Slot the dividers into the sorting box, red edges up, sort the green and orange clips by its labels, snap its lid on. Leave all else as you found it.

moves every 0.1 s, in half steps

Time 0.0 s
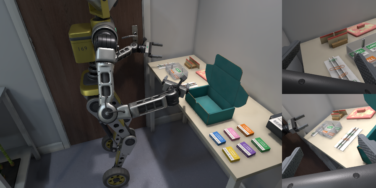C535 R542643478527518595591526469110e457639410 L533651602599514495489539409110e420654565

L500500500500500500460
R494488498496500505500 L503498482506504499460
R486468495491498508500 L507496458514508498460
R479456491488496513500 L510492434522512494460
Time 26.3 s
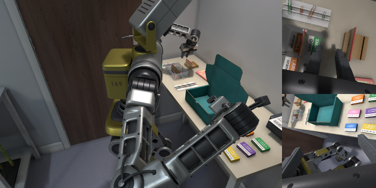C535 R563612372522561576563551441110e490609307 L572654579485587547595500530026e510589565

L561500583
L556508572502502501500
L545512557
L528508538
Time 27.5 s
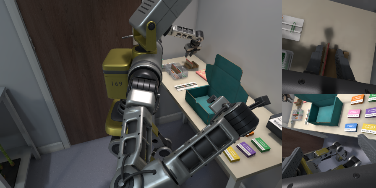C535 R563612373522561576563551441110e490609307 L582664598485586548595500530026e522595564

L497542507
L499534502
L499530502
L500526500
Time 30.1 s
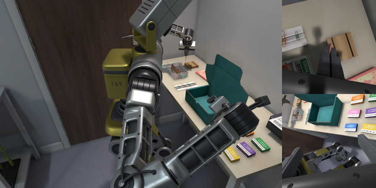C535 R563612372522561576563551441110e490609307 L576656589512586549597500476001e503585564

L486500475498538499500
L485500473500538500500
L485502473500538500500
L485502473500538500500
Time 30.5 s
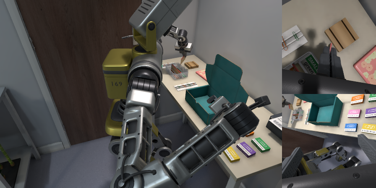C535 R563612373522561576563551441110e490609307 L573656583526586543586500449001e494580563

L486500474500538500500
L485500471500538500500
L485500471500538500500
L485502473497538501500
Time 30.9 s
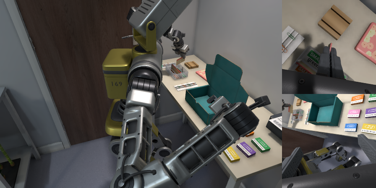C535 R563612372522561576563551441110e490609307 L570656577537586534568500426001e486575560

L485502473497538501500
L483500470500538500500
L483502470500538500500e471484485
L483506472500538500500e482484487
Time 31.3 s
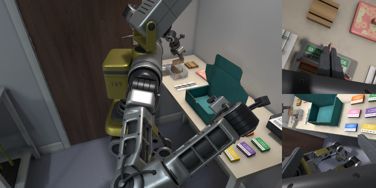C535 R563612372522561576563551441110e490609307 L566656570545587522544500410001e481571556

L488516476500532500500
L490524481500522500500
L495518490500512500500
hold
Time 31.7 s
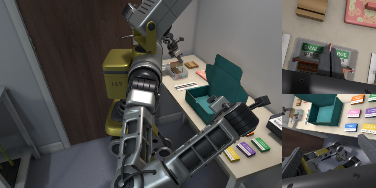C535 R563612373522561576563551441110e490609307 L564660567548587515530500405001e480569556

hold
hold
L502508501
L502514501
L502516501
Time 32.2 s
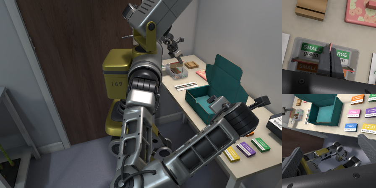C535 R563612373522561576563551441110e490609307 L565661567547587515531500405001e481570556

L502518501
L500522500
L500526500
L500530500
